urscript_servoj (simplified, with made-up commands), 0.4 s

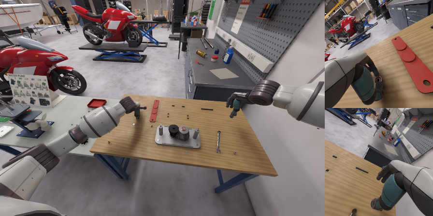R joints 112 68 -111 113 50 -58 70, 692 -365 179, 0 -1 -100, 99 -17 1, 68, tips 21 13 153, 34 102 155, 9 102 154. L joints 48 45 -45 101 23 -72 57, 729 282 4, 1 0 -100, -97 -23 -1, 9, tips 24 -35 134, 26 -76 136, 9 -53 85. Torso joints 530. Base. Camera 157 10 670, 71 9 -70, 12 -99 0
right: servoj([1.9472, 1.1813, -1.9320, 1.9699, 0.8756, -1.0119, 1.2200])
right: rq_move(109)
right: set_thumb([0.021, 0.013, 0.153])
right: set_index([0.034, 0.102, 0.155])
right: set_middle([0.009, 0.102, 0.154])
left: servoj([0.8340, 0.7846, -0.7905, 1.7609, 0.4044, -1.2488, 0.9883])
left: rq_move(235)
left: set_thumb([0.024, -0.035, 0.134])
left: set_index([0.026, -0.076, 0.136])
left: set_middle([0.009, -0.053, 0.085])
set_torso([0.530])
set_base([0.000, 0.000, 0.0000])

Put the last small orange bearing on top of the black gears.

right: rq_move(107)
left: servoj([0.8366, 0.7864, -0.7880, 1.7706, 0.4073, -1.2590, 0.9888])
left: rq_move(255)
left: set_thumb([0.024, -0.039, 0.131])
left: set_index([0.027, -0.071, 0.133])
left: set_middle([0.009, -0.053, 0.081])
set_base([0.000, 0.000, 0.0002])
